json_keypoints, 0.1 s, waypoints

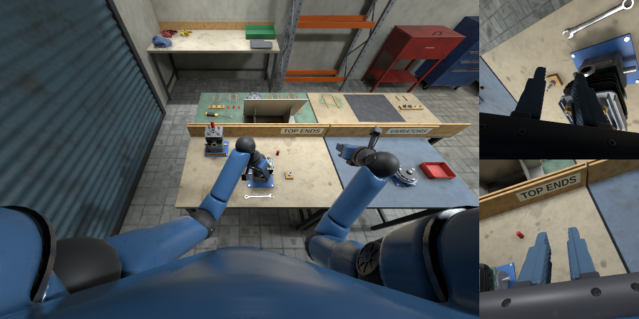R 521 -436 378, 78 -12 -62, -16 -99 0, 24. L 466 -114 237, -6 -41 -91, 61 71 -36, 34. Base. Head 0 56. Camera 101 0 907, 56 0 -83, 0 -100 0
{"right": {"points": [428.1, -422.1, 452.0, 524.6, -414.7, 377.7, 517.7, -458.2, 377.6]}, "left": {"points": [472.7, -64.2, 345.8, 481.9, -94.7, 227.0, 449.3, -132.9, 246.5]}, "base": [0.0, 0.0, 0.000], "head": [0.000, 0.977]}

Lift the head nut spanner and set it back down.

{"right": {"points": [428.1, -421.4, 451.5, 524.5, -414.4, 377.0, 517.7, -457.9, 377.2]}, "left": {"points": [459.3, -49.3, 331.3, 456.2, -86.9, 214.2, 445.4, -132.1, 241.4]}, "base": [0.0, 0.1, 0.000], "head": [-0.001, 0.976]}
